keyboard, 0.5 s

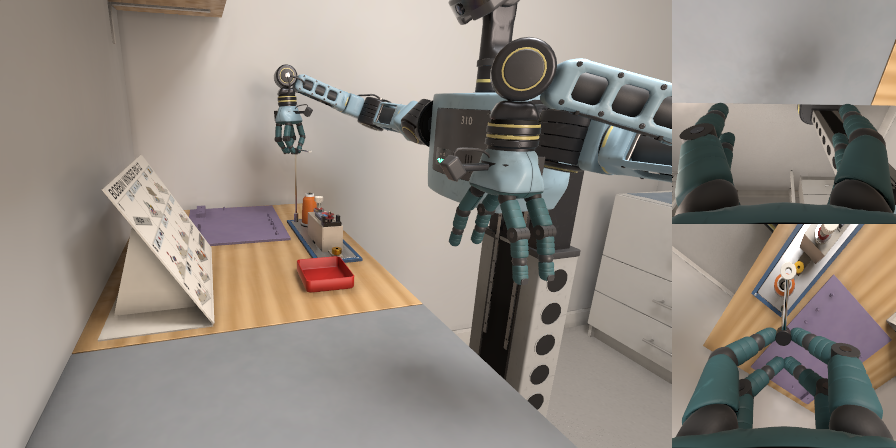R -142 159 1341, 7 100 -5, -54 -1 -84, 12, tips 19 -14 130, 19 14 131, -19 6 130, -19 -7 131. L 212 187 505, 0 100 0, -30 0 95, 112, tips 19 66 131, 19 -66 131, -19 -66 131, -19 66 131. Base. Camera 406, 1 29 96, 100 -2 0

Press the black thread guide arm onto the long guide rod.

R> f5 q1 x12
